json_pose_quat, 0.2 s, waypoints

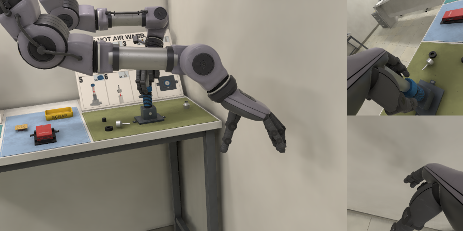R 601 -164 113, 0 0 -100, 100 0 0, 96, tips 15 -12 123, 26 105 124, 5 106 125, -16 106 122, -40 102 103. L 365 425 119, -2 4 -100, 33 94 3, 45, tips 15 -17 124, 23 -77 125, 5 -77 125, -11 -40 62, -28 -39 54. Base. Camera 412 -1050 477, 3 95 -30, 100 -5 -7
{"right": {"position": [0.601, -0.164, 0.113], "rotation": [0.000, 0.707, 0.707, 0.000], "gripper": 0.096, "thumb": [0.015, -0.012, 0.123], "index": [0.026, 0.105, 0.124], "middle": [0.005, 0.106, 0.125], "ring": [-0.016, 0.106, 0.122], "little": [-0.040, 0.102, 0.103]}, "left": {"position": [0.365, 0.425, 0.119], "rotation": [0.016, -0.169, -0.985, -0.018], "gripper": 0.045, "thumb": [0.015, -0.017, 0.124], "index": [0.023, -0.077, 0.125], "middle": [0.005, -0.077, 0.125], "ring": [-0.011, -0.040, 0.062], "little": [-0.028, -0.039, 0.054]}, "base": [0.000, 0.000, 0.000]}

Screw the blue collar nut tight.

{"left": {"position": [0.365, 0.426, 0.119], "rotation": [0.037, -0.016, -0.999, -0.015], "gripper": 0.044, "middle": [0.005, -0.076, 0.125], "ring": [-0.011, -0.040, 0.066], "little": [-0.028, -0.039, 0.058]}}
